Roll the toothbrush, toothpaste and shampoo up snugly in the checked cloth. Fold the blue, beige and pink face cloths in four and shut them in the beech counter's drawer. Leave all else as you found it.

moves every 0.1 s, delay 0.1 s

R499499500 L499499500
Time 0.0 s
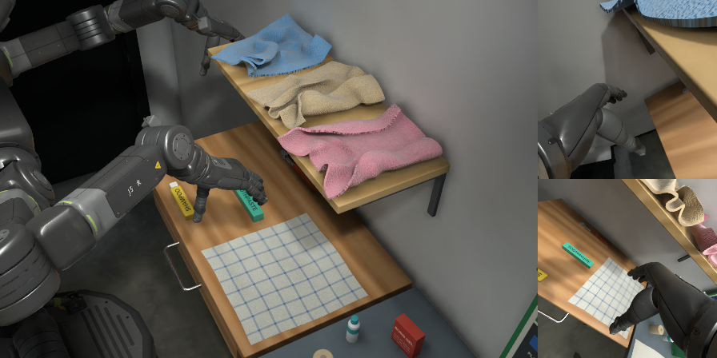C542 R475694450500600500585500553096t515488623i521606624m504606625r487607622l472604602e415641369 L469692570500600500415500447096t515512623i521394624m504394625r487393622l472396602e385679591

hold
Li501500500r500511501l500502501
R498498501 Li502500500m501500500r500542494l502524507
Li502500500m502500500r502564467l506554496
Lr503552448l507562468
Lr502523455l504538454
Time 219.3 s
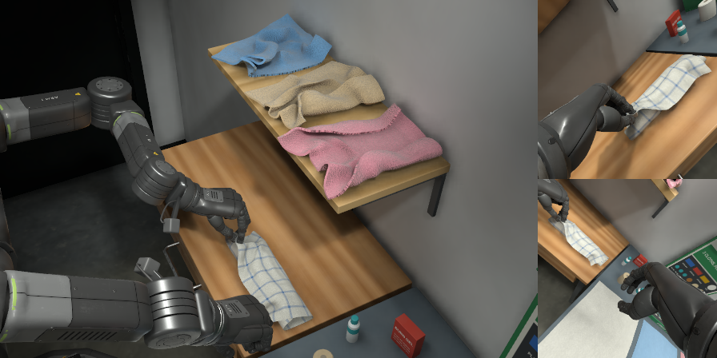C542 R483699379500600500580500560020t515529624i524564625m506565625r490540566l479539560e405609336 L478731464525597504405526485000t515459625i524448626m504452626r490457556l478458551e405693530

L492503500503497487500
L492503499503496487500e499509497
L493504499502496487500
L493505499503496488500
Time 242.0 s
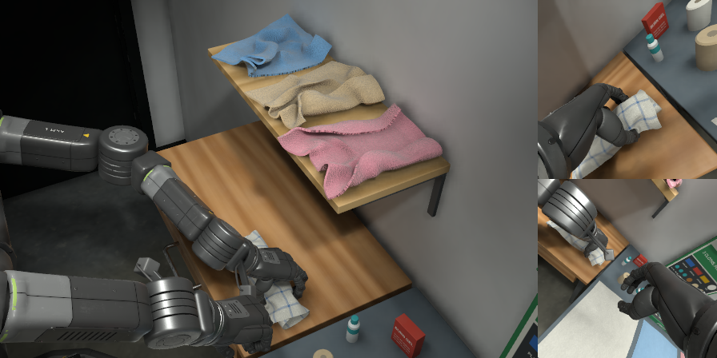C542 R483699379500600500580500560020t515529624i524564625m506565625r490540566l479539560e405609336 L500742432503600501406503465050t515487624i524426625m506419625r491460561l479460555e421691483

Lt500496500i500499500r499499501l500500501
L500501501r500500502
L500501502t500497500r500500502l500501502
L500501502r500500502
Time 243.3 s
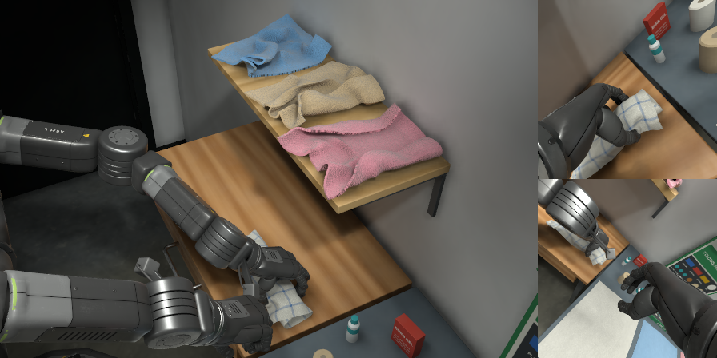C542 R483699379500600500580500560020t515529624i524564625m506565625r490540566l479539560e405609336 L501742433503600501406503465052t515489625i524424625m506420626r490459564l478460558e421691483

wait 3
Lt499496500i500499500m500500499
L499500501t499503501i500492501m500494500r500500501l501500501
Lt499512500i500483501m500486500
Lt500517500i500481500m500482500r500500502l500500501
Lt500517499i500485499l500501501
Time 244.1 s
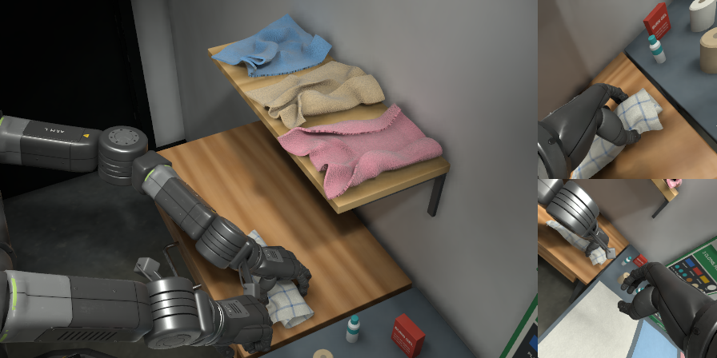C542 R483699379500600500580500560020t515529624i524564625m506565625r490540566l479539560e405609336 L501742433503600501406503465061t515491625i524416626m506414626r490459565l479460558e421691483

Lt500512498
Lt500507499l500500501
Lm500499500
L498499500
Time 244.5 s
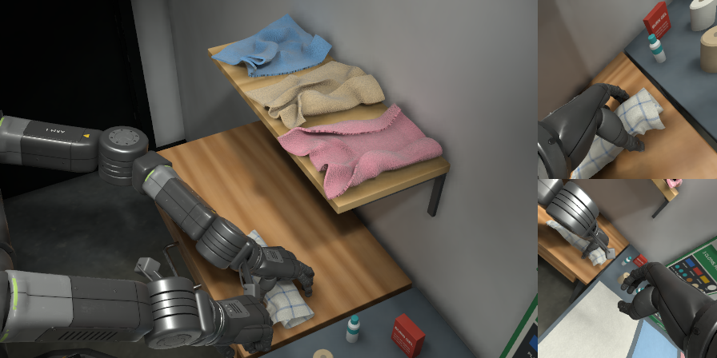C542 R483699379500600500580500560020t515529624i524564625m506565625r490540566l479539560e405609336 L501743433503600501406503465092t515508624i524401625m506401625r490459566l479461560e421691483

Lt500498500
L498498500t500496501
L497498500t500495501
hold
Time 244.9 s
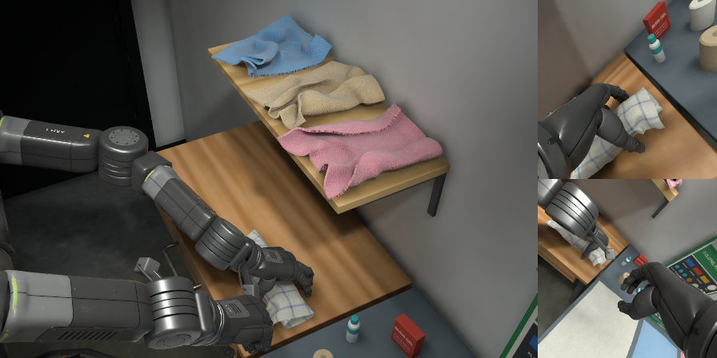C542 R483699379500600500580500560020t515529624i524564625m506565625r490540566l479539560e405609336 L501743433503600501406503465093t515509624i524401625m506401625r490459566l478461560e421691483

L498499500t500498500
hold
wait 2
L498495500
L498490500
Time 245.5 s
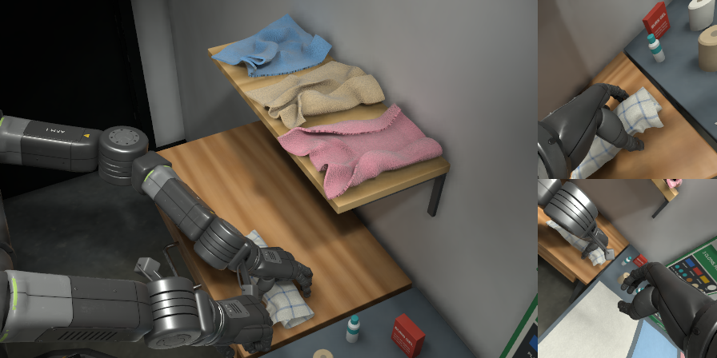C542 R483699379500600500580500560020t515529624i524564625m506565625r490540566l479539560e405609336 L501742433503600501406503465090t515505624i524401625m506401625r490459566l478461560e421691483

L498483501e502489501
L497478501
L496474503
L493474505
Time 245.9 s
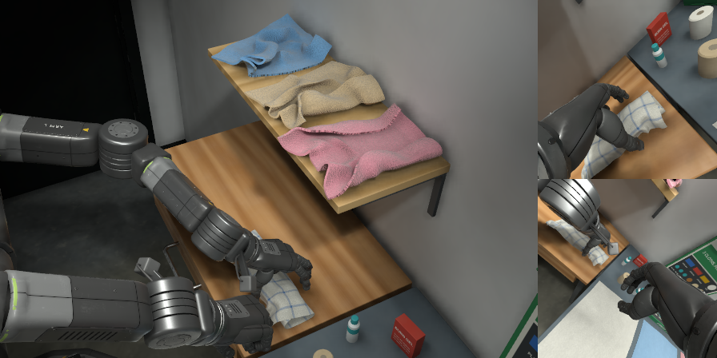C542 R483699379500600500580500560020t515529624i524564625m506565625r490540566l479539560e405609336 L500735433503600501406503465089t515505624i524401625m506401625r490459566l478461560e422687484

L488474511501500499500
L483476516501499497500
L479479521501498496500e497491530
L477484523502498496500e496492530
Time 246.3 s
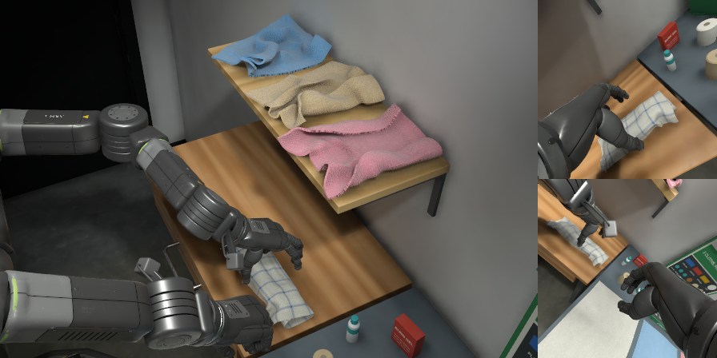C542 R483699379500600500580500560020t515529624i524564625m506565625r490540566l479539560e405609336 L495725438507600502407507464089t515505624i524401625m506401625r490459566l478461560e422683492

L477488524502498497500e494495529
L479492524502498497500e493498526
L480494524501498497500e492494526
L479496524501499498500e492486526
